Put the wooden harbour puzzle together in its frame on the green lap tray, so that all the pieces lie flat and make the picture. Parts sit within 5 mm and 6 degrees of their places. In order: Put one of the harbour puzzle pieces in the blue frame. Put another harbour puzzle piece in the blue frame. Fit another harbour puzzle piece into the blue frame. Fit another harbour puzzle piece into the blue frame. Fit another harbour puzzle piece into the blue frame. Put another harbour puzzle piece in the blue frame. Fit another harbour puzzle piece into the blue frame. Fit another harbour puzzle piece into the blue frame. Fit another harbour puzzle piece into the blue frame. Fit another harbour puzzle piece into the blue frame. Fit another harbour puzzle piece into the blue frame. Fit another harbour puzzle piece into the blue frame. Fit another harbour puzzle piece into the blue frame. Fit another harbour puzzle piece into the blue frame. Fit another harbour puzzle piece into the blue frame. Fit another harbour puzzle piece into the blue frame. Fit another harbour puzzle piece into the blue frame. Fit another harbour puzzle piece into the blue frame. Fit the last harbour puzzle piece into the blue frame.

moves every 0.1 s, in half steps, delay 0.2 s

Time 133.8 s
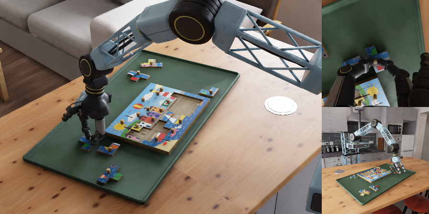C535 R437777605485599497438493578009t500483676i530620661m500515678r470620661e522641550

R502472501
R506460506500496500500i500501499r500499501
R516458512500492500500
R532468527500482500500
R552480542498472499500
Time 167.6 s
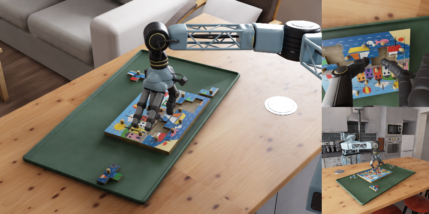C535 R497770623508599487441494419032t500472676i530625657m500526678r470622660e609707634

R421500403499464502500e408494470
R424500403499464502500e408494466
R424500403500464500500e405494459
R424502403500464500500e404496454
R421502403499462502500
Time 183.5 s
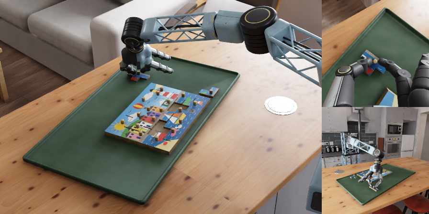C535 R473777709499586550599494513014t500480676i530623658m500517678r470624658e575692624

Rt500501499i500501499m500498499
Rt500501499i500499501m500497498r500499501
Ri500498502r500497502
Ri500498502r500497503
R500498500
R500488500i500498501r500496503
R501474498r500497502
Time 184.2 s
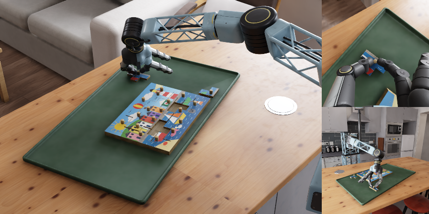C535 R473777709499586551599494513009t500483676i530621660m500515678r470621660e575692624

R501462491500496500500
R506462480500490500500i500503498r500498502
R511470460500480500500
R517480440500470500500
R523490422499460502500r500501499
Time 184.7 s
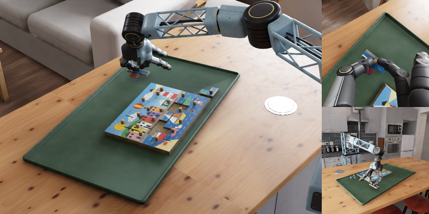C535 R474771707497586551598494516009t500483676i530615665m500514678r470618663e579687626

R524496409497454501500e605478533
R529500398497448501500
R529500386498442499500r500500499
R533500376498436499500r500499501
R533500372497434501500r500498502e593486513
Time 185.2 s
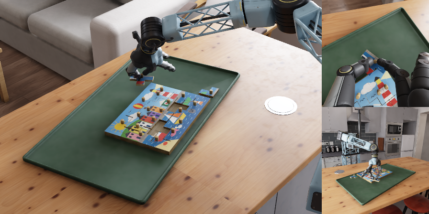C535 R479768686479586547586494550009t500483676i530618663m500514678r470618663e603679634

R534500375497436501500e591494510
R531500375497436501500r500500499e577496506
R531500375497434501500r500502498e567488502
R531500375497434501500e557488500
R528500383496438500500e545494500
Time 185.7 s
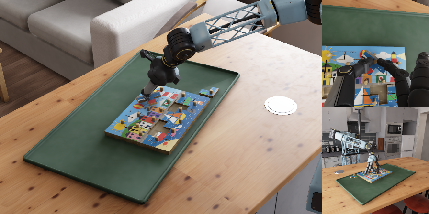C535 R487768653458586529546493589009t500483676i530618663m500514678r470616664e626675637

R524500397497446498500e533496500
R518502419498458499500
R513506442497468501500
R508510465497480501500
R504516482498490499500
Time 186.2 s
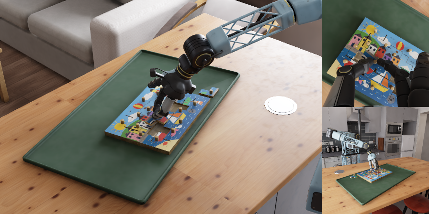C535 R494768625450586505497493600009t500483676i530618663m500514678r470614666e636672637

R501516491
R499512497498498499500
R500506500
hold
hold
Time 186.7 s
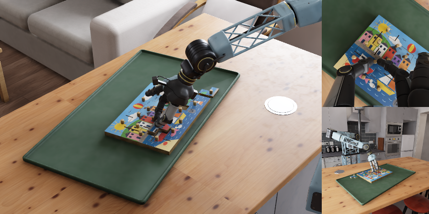C535 R495772619450587499487494599009t500483676i530618663m500514678r470614666e637674637

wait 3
R498502499500498500500
R498506499
R498510499500498500500
R500512500
R501510498
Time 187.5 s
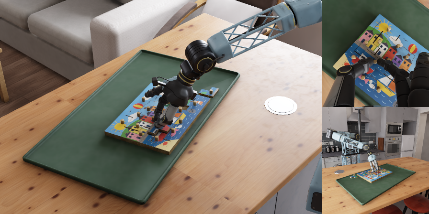C535 R494773619450587498486494599009t500483676i530618663m500514678r470614666e636674637

R501508498
R501506498
R500506500
R500504500
hold
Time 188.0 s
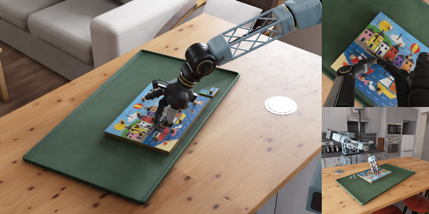C535 R495775619450587498486494599009t500483676i530618663m500514678r470614666e636676638

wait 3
Ri500501499m500499500r500503498
R500500500t500501500i500501500m500499500r500501500
Rt500499500m500501500
Ri500501499
Rt500498500m500502500
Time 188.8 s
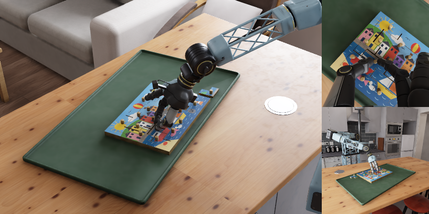C535 R495775619450587498486494599009t500483676i530617663m500515678r470616665e636676638

Rt500498500i500499501
Rt500494500i500500501m500505500
Rt500489500i500503497m500508500r500506495
Rt500487500i500505496m500509500r500507494
Rt500487500r500509493
Rt500493500i500508493r500508493
R501494498t500496501i500505496r500505496
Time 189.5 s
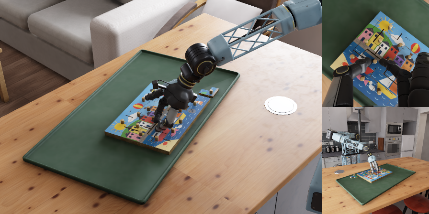C535 R495775619450587498486494599025t500475675i530617663m500523678r470616664e636676638

R501482498r500504497e507494500
R503476502500502500500t500502501i500502498
R509478508501504498500t500504500
R521484520500510496500
R537488535501520491500
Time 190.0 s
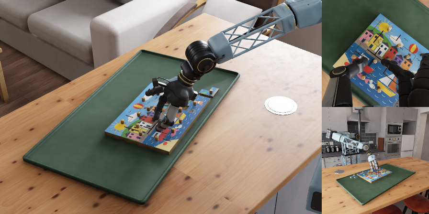C535 R495772619450587498486494599036t500467676i530624658m500526678r470624658e637674637

R555492551500530488500e529472495
R567496563501536487500e535470493
R578498572501540484500e531464491
R583498578497544482500e530460490
R586500582496546481500e527468491
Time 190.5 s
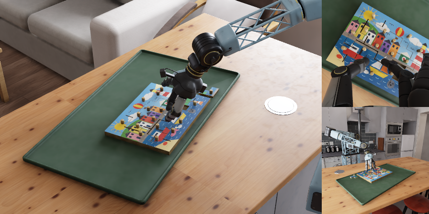C535 R506770630458590508507494600032t500471676i530625657m500526678r470623658e643667636

R587500583496546481500e524472492
R587500583495546482500e521476492
R587498583492548483500e521478492
R580500579492544483500e513484494
R570502570492538486500e509492496
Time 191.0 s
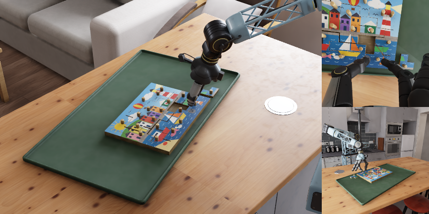C535 R529770651478596518545494589032t500471676i530625657m500526678r470623658e651659634

R553502555493530489500e508498498
R538502538495520492500
R524502522496512495500
R513500513499506497500
R506498506499504497500
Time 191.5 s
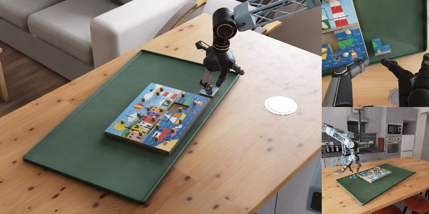C535 R547770668493599515570494571032t500471676i530625657m500526678r470623658e655658633

hold
hold
hold
hold
hold
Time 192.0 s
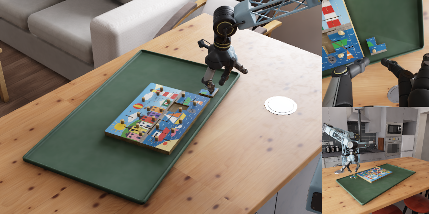C535 R548770669495599515572493569032t500471676i530625657m500526678r470623658e655658633

R491510506t500504500m500496500
R484518514t500505500m500495500
R480526516t500505500m500495500
R483530515t500505500m500495500
R488526511t500505500m500495500
R491520506t500505500m500495500
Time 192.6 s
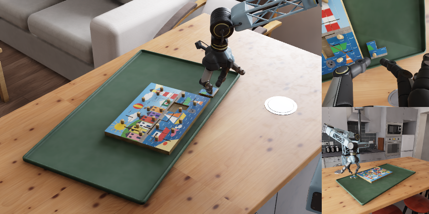C535 R546773672495599515572493569024t500475676i530625657m500522678r470623658e652660634

R496510502502500501500t500505500m500495500
Rt500505500m500495500
Rt500505500m500495500
Rt500505500m500495500
Rt500502499i500498502m500497498r500500499
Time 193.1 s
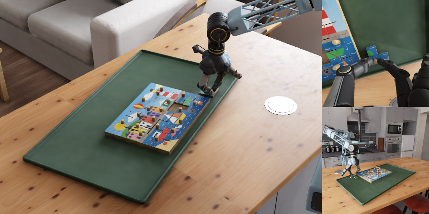C535 R544778673495599515572493569011t500481676i530625657m500515678r470623658e649663635

Ri500495504m500497498r500499501
Rr500498502
Rt500501499i500496503
R500496500i500496503r500499500
R500484500
